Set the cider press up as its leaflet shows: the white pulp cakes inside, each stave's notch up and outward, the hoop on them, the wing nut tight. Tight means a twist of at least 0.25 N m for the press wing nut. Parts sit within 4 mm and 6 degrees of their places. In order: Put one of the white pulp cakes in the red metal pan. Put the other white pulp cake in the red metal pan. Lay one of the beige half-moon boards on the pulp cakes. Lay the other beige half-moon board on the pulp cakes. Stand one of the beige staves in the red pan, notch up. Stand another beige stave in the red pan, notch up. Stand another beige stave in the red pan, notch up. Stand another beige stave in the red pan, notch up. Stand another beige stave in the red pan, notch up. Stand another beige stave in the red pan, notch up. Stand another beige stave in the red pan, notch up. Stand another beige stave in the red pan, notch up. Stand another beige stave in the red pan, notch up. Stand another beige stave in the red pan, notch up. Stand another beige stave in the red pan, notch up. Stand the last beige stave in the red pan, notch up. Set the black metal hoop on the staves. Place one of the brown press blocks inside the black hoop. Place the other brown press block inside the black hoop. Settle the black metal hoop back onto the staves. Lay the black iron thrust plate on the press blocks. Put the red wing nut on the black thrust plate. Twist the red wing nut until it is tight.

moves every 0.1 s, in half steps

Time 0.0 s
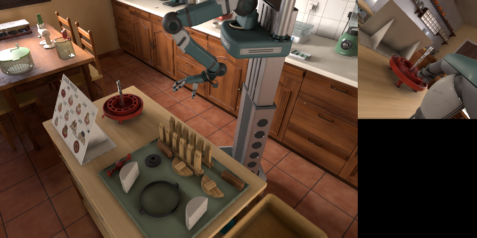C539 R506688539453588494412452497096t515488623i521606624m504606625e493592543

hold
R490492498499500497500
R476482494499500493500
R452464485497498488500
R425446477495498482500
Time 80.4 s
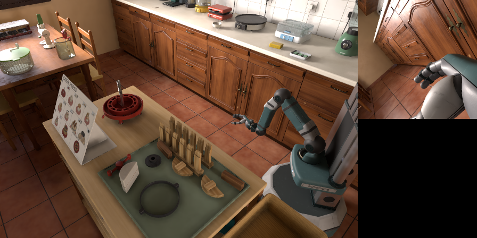C539 R605807623406519529529500596073t515503624i521591625m504590625e659714564

R500538500e500538498
R500542500e500542500
R500542500e500542500
R500542500e500542500
R500540500e500540500
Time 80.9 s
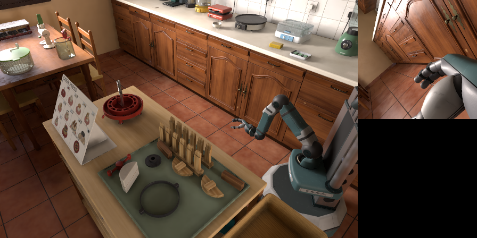C539 R605818623406519529529500596073t515503624i521591625m504590625e659725563

R500538500e500538500
R500534500e500534498
R500528500e503530495
R500520500e503522495
R500512500e501514496
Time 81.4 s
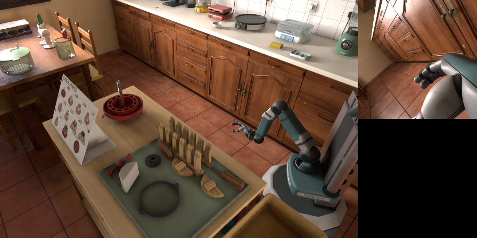C539 R605826623406519529529500596073t515503624i521591625m504590625e659734563

hold
hold
hold
hold
hold
E542500
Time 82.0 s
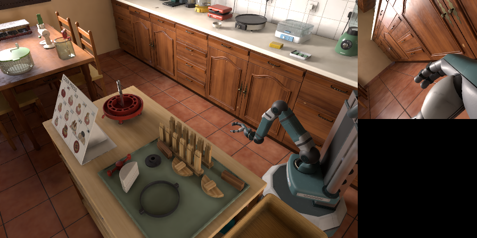C539 R605827623406519529529500596073t515503624i521591625m504590625e659734563

hold
hold
hold
hold
hold
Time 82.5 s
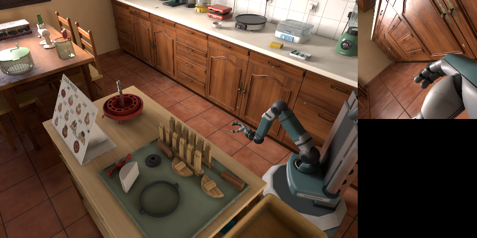C539 R605827623406519529529500596073t515503624i521591625m504590625e659734563

R492516494500498500500
R483536489500496500500
R473560482500494500500
R464580476500492500500
R458596472500490500500
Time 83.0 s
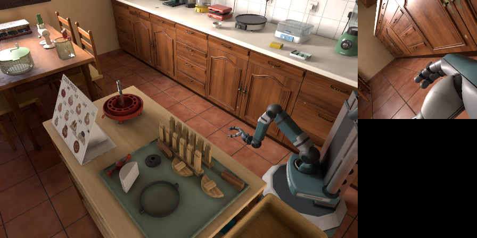C539 R600839619405519524525500597073t515503624i521591625m504590625e653745566

R453604467500490500500
R454606466500488500500
R456606466500490500500
R459602468500490500500
R464596468500490500500
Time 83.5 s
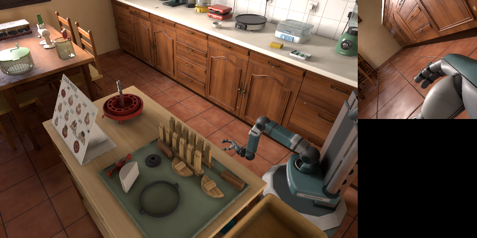C539 R587868610403519515515500599073t515503624i521591625m504590625e640773567

R468590472500492500500
R475584477498494499500
R478576480499494497500
R481566483501496498500
R488550486500496500500
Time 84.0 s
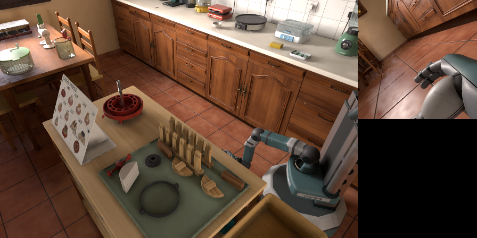C539 R580890603402519508508500600073t515503624i521591625m504590625e637795564

R492530492
R497514497
hold
R500500500
hold
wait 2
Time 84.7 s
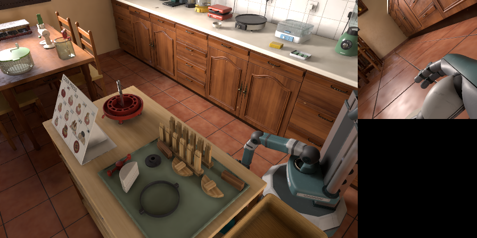C539 R579894602402519507507500600073t515503624i521591625m504590625e636800563

R500512500
R500526500
R500538500
R500544500
R501548498
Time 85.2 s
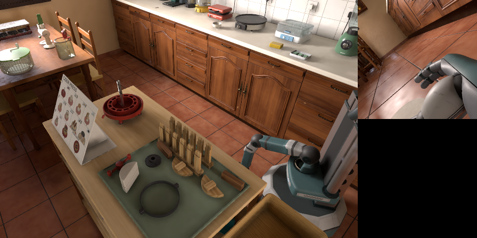C539 R579902602402519507507500600073t515503624i521591625m504590625e638808561

R503546499
R502540501
R502536501
R502532501
R502528501
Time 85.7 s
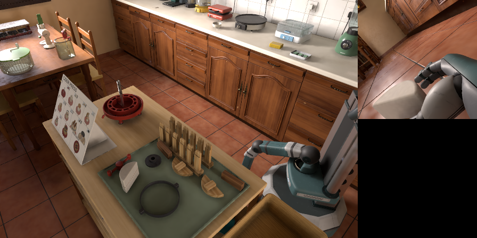C539 R579913602402519507507500600073t515503624i521591625m504590625e641819559

R500524500
R500518500
R502510501
hold
hold
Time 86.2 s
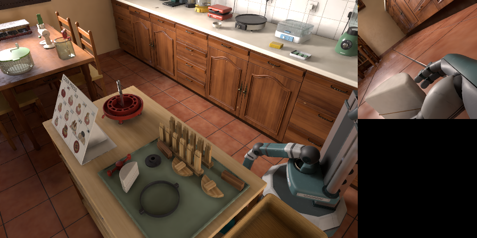C539 R579917602402519507507500600073t515503624i521591625m504590625e642823557

hold
Rt500507500i500495500m500495500
hold
Rt500506500i500495500m500495500
Rt500505500i500495500m500495500
Rt500505500i500495500m500495500
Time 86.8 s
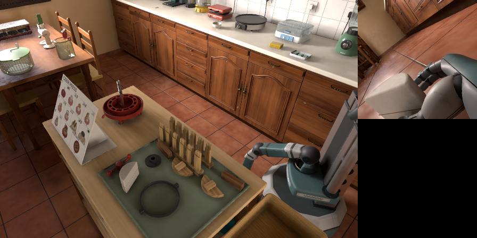C539 R579917602402519507507500600058t515511624i521584625m504583625e642823557

Ri500495500m500495500
Rt500504500i500495500m500495500
Rt500504500i500495500m500495500
Rt500504500i500495500m500495500
Rt500504500i500495500m500495500
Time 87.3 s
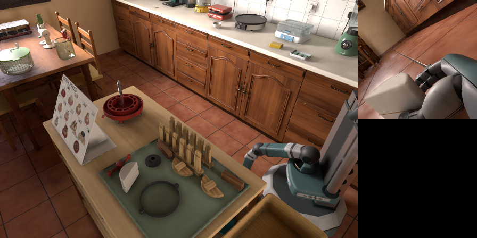C539 R579917602402519507507500600044t515517624i521576625m504576625e642823557

Rt500504500i500495500m500495500
Ri500501500m500499500
Rt500503500i500497500m500498500
Rt501514497i500490498m500495498
Rt502525494i499483496m500491497
Rt503528493i499482496m500490497
Rt503528492i499481495m500489497
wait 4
R498502499
hold
hold
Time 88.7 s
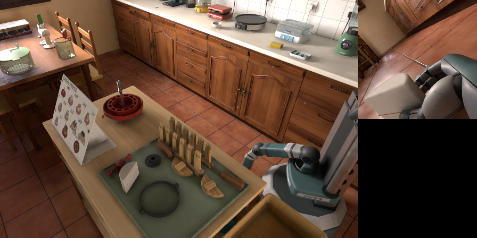C539 R579917602402519507507500600037t515521624i521573625m504573625e642824557

R498490499
R498478499
R497466501500500500500
R498460499
R498462499
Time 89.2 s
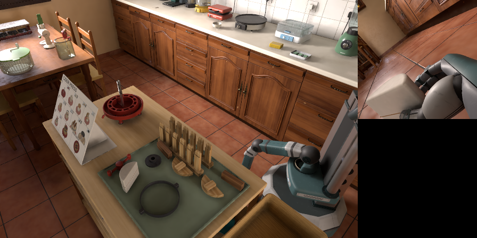C539 R579910602402519507507500600037t515521624i520573625m504573625e640816559

R498470499
R498484499
hold
hold
R500488500t502528492
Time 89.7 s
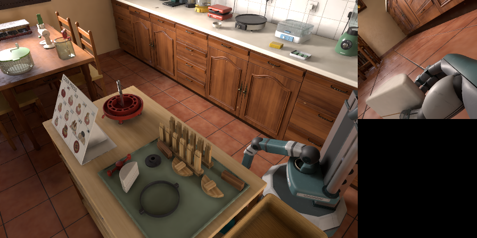C539 R579907602402519507507500600037t515521624i520573625m504573625e639812560

R498476499
R495460491500498496500
R491448481499494491500
R482440466501490483500
R476442453499486476500
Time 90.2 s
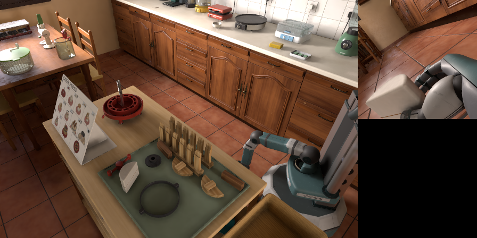C539 R576895596404529502502500600037t513521624i520573625m504573625e635797561

R473440445499484471500
R471440440500482468500
R472442438502480468500
R474442437504478469500
R475442435505476467500
